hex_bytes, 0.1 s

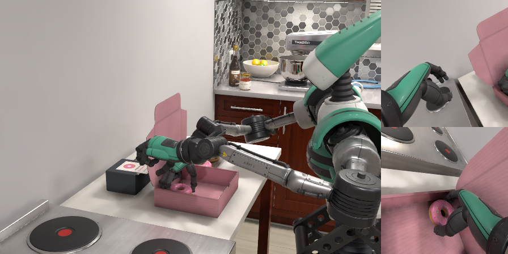R -30 642 1344, 0 100 -1, -91 -1 -41, 70, tips 16 5 124, 24 89 125, 6 90 125, -10 42 58, -21 41 53. L -100 468 1133, -41 81 42, 78 55 -30, 34, tips 15 -22 125, 24 -71 126, 6 -71 125, -10 -40 66, -22 -39 60. Base. Camera 681, 0 30 95, 100 0 0

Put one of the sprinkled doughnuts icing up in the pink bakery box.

7FC7FE83C8008008006CA800800800800800800800800800800800800800800800800800800800800800A5B800800800800800800800800800800800800800800800800800800
